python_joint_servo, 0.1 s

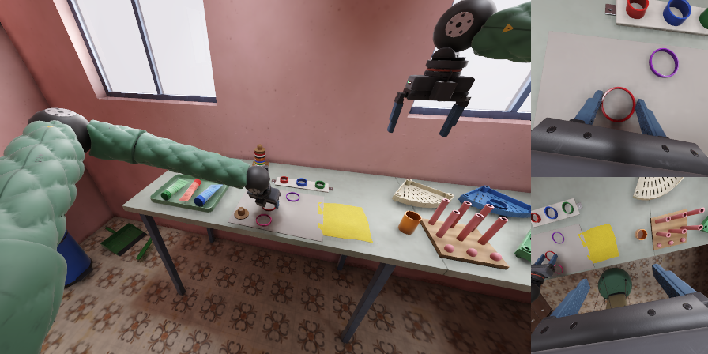R joints 121 49 -99 106 -67 98 -123, 711 -236 374, 0 0 -100, 0 -100 0, 110. L joints 102 47 -117 122 55 -60 -102, 737 157 21, 49 -9 -87, -17 -99 1, 59. Torso joints 563. Base. Camera 149 22 542, 81 21 -55, 25 -97 0
right.servo_j([2.109, 0.860, -1.731, 1.848, -1.173, 1.713, -2.152])
right.gripper.move(0.110)
left.servo_j([1.782, 0.822, -2.045, 2.132, 0.969, -1.040, -1.786])
left.gripper.move(0.059)
torso.move(0.563)
base.move(0.000, 0.000, 0.000)

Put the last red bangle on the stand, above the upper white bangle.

left.servo_j([1.793, 0.824, -2.040, 2.135, 0.984, -1.045, -1.794])
left.gripper.move(0.056)
